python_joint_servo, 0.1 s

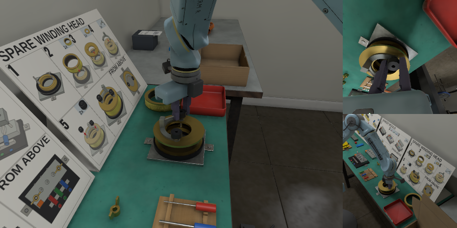R joints 19 45 -40 105 25 54 127, 415 -361 854, 0 1 -100, -64 -77 0, 25. Torso joints 473. Camera 370 122 1171, 13 -82 -56, -99 -16 -1
arm.servo_j([0.323, 0.778, -0.693, 1.824, 0.430, 0.936, 2.218])
arm.gripper.move(0.025)
torso.move(0.473)

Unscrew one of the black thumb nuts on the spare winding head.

arm.servo_j([0.395, 0.749, -0.584, 1.806, 0.338, 0.906, 1.929])
arm.gripper.move(0.000)
